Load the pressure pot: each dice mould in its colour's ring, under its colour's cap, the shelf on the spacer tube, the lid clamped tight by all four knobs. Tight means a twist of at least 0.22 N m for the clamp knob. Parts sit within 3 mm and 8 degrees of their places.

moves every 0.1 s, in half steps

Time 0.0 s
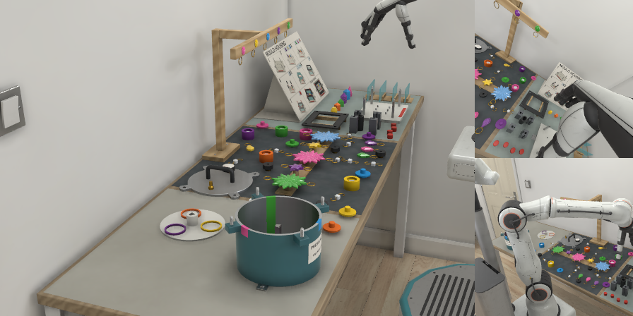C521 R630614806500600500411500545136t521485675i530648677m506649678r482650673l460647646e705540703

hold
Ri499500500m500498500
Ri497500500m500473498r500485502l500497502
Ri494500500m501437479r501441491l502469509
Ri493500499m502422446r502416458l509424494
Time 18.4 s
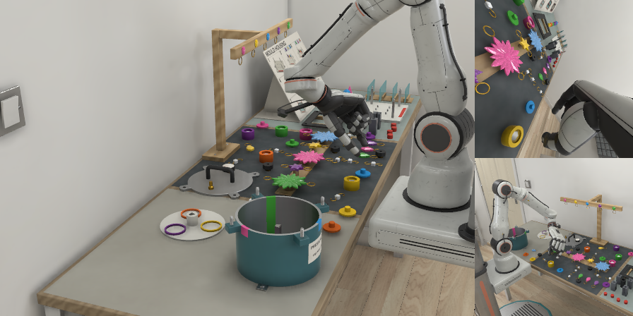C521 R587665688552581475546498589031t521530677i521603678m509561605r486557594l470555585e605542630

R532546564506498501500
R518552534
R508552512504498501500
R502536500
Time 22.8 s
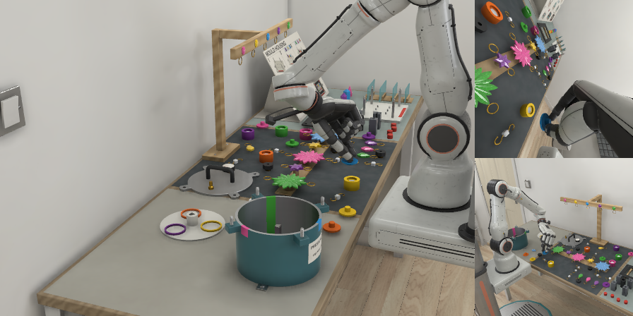C521 R576661666552583482541494591000t521550677i523581679m509562601r486558590l469556581e607541622

R443470385496496499500i501493498m500500495l501501497
R444470383496496499500t500505499i500495498m500500496r500501497l501501497
R445470385494494501500t500504499i500496499m500500498l500500499
R445472385494494501500t500504499i500498499m500500501r500501500
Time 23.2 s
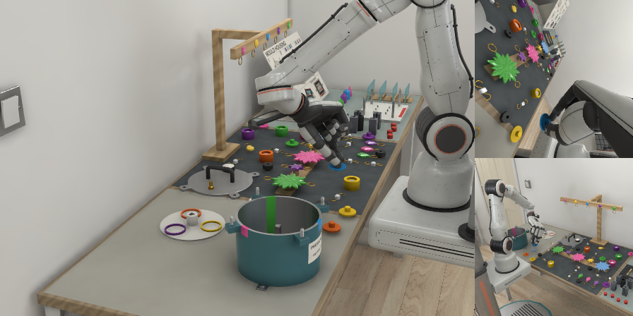C521 R564655641553583485536494593000t521550677i523581679m509562597r486559586l469557578e606541616

R445472385496494499500t500503499r500500502l500499502
R446472383496494499500m500500503r500499503
R447472386494494501500m499500503r500499503l501499503
R446472381494494501500
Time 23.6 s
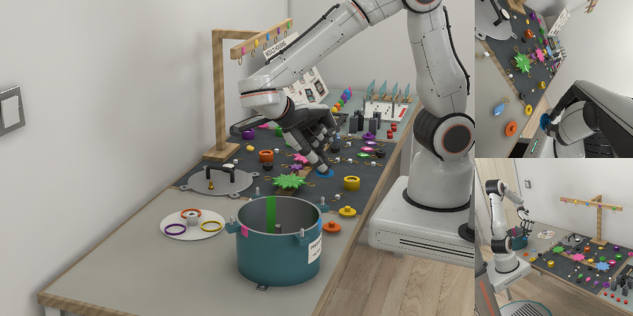C521 R553649619554583488531494595000t521550677i523581678m509562600r486558589l469556580e599542611

R448476384496494499500t501504499i501496499l501500501
R450480384496494499500t501505499i501495499m500500499r500500499l500500499
R452488380496496499500m500500497r500501497l500501498
R453496378496496501500t500505499l500501497
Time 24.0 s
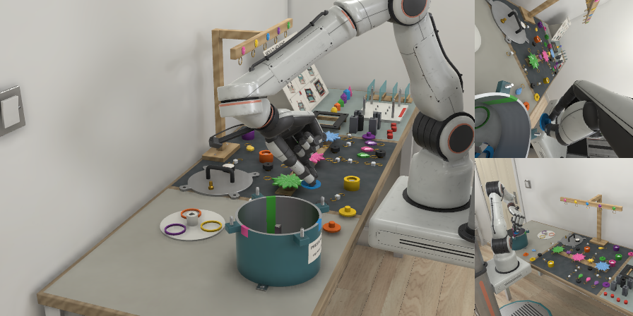C521 R542645593555583491526493596000t522550677i523581679m509562599r486558589l469556580e589547601

R461512390t500504499i500496499
R468526404496500501500t500503499i500497499l501500500
R479540433i500498499m500500501r500500501
R489550463m500500502r500499502l501499502
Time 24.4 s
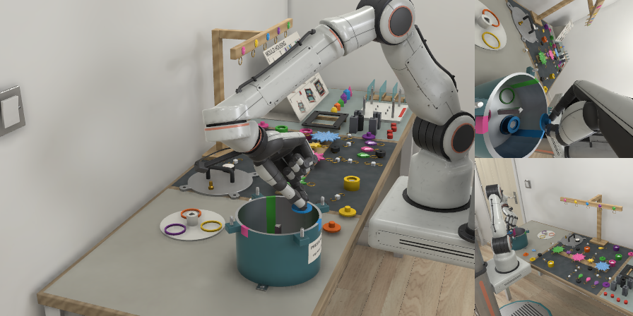C521 R535652572556583492524494597000t521550677i523581678m509562599r486558587l470557579e579555591

R494556487t500503499m500500503r500499503
R499554496l500499502
R502534500498500502500t500504499i501496499l500500501
R502512502t500505499i501495499m500500499r499501499l500500499
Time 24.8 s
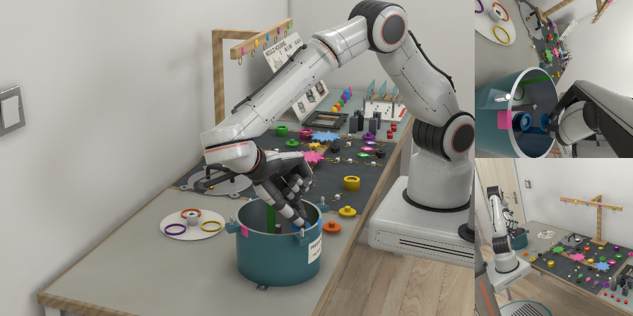C521 R534661571556583491524495597000t521550677i523581678m509562601r486557590l470556581e575559588

Rt500506499i501494499m500500497r499501497l501501497
Rm500500496r500501496
Rt500505499i500496499m500500496
Rt500504499m500500499
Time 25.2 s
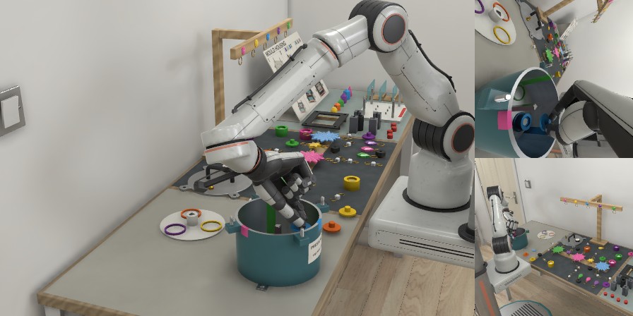C521 R534661571555583490524495597000t521550677i523581679m509562597r486558586l470557578e575559588

Rt500503499i500497499m500500501r500500501l500500501
Ri500498499m500500502r500500502l500500502
Rm500500503r500499503
Rt500502499l501499502
Rm500499503r500499502l501499502
hold
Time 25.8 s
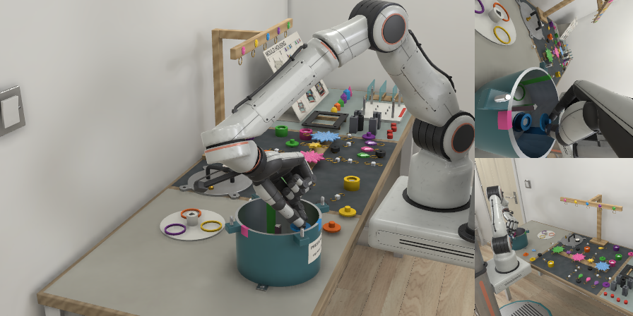C521 R534661571555583490524495597000t521550677i523581679m509562600r486557589l470556581e575559588

Rm500500502r499500502l500500502
Rt500504499r499500501l500500501
R502508502t501505499i501496499m500500499r500501499l500501499
R502528502498500500500m500500497r500501497
R504546501l501501497
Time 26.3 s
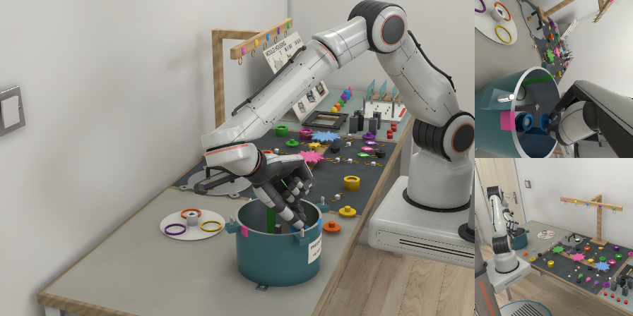C521 R534664571555583490524496597000t521551677i523581679m509562601r486558590l469556581e574559588

R502556500498500502500t500504499
R502552500t500503499i500497499l501500499
R502540502l500500501
R502524502t500502499m500500501r500500501l500499501
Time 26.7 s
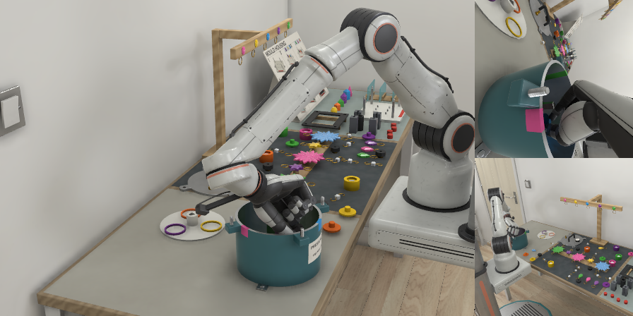C521 R534675571555583489524496597000t521550677i523581679m509562599r486558588l470557579e570563586

R502510502m500500502r500500502l500499502
Rt500504499m500500501l501500501
Rt501506499i501495499m500500499r500500499l501500499
Rt501507499m500500497r500500497l501501497
